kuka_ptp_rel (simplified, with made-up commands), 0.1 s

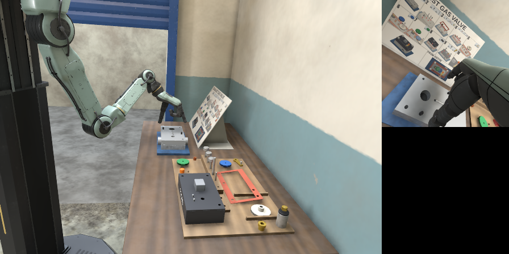R joints -69 18 110 -32 -98 39, 374 478 926, 7 2 -100, 96 28 7, 81, tips 20 -12 148, 20 123 149, 8 53 89, -13 49 80. Torso joints 629. Base. Camera 748 -782 1343, -20 92 -32, 97 23 7

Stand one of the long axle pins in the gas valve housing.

GRIP(78.8)
SET_thumb({thumb_x -1.2, thumb_y 0.7, thumb_z 0.2})
SET_index({index_x 0.1, index_y -4.4, index_z 0.3})
